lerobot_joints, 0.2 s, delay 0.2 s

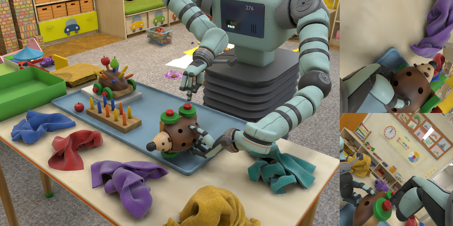R joints 119 16 -106 86 67 -79 139, 584 116 185, 37 7 -93, 93 3 37, 0, tips 18 37 68, 15 39 104, 5 36 63. L joints 55 38 -31 50 142 -86 115, 627 156 87, 10 -97 20, -2 20 98, 34, tips 13 -7 104, 13 -69 105, 6 -38 53. Torso joints 191. Base. Camera 1278 658 609, -66 -58 -47, -66 75 -1
{"right_j1.pos": 119.1, "right_j2.pos": 16.4, "right_j3.pos": -105.7, "right_j4.pos": 86.4, "right_j5.pos": 67.5, "right_j6.pos": -79.3, "right_j7.pos": 139.3, "right_grip.pos": 0, "right_thumb_x.pos": 17.8, "right_thumb_y.pos": 36.7, "right_thumb_z.pos": 67.8, "right_index_x.pos": 14.7, "right_index_y.pos": 38.8, "right_index_z.pos": 104.0, "right_middle_x.pos": 4.8, "right_middle_y.pos": 36.2, "right_middle_z.pos": 62.8, "left_j1.pos": 55.1, "left_j2.pos": 37.9, "left_j3.pos": -31.1, "left_j4.pos": 49.8, "left_j5.pos": 142.4, "left_j6.pos": -86.1, "left_j7.pos": 115.1, "left_grip.pos": 42, "left_thumb_x.pos": 13.3, "left_thumb_y.pos": -6.6, "left_thumb_z.pos": 104.3, "left_index_x.pos": 13.2, "left_index_y.pos": -69.3, "left_index_z.pos": 105.1, "left_middle_x.pos": 5.6, "left_middle_y.pos": -37.6, "left_middle_z.pos": 53.0, "t1.pos": 191.2, "forward.pos": 0.0, "left.pos": 0.0, "turn_left.pos": 0.0}

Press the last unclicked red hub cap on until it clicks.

{"right_j1.pos": 121.2, "right_j2.pos": 17.1, "right_j3.pos": -105.9, "right_j4.pos": 87.1, "right_j5.pos": 69.2, "right_j6.pos": -78.7, "right_j7.pos": 138.8, "right_grip.pos": 0, "right_thumb_x.pos": 17.8, "right_thumb_y.pos": 36.8, "right_thumb_z.pos": 67.9, "right_index_x.pos": 14.6, "right_index_y.pos": 40.1, "right_index_z.pos": 104.2, "right_middle_x.pos": 4.8, "right_middle_y.pos": 36.2, "right_middle_z.pos": 62.7, "left_j1.pos": 54.9, "left_j2.pos": 38.0, "left_j3.pos": -31.0, "left_j4.pos": 50.3, "left_j5.pos": 142.2, "left_j6.pos": -85.8, "left_j7.pos": 114.9, "left_grip.pos": 24, "left_thumb_x.pos": 12.8, "left_thumb_y.pos": -34.3, "left_thumb_z.pos": 99.3, "left_index_x.pos": 15.2, "left_index_y.pos": -47.6, "left_index_z.pos": 102.5, "left_middle_x.pos": 5.6, "left_middle_y.pos": -37.7, "left_middle_z.pos": 52.9, "t1.pos": 190.5, "forward.pos": -0.1, "left.pos": 0.1, "turn_left.pos": 0.0}
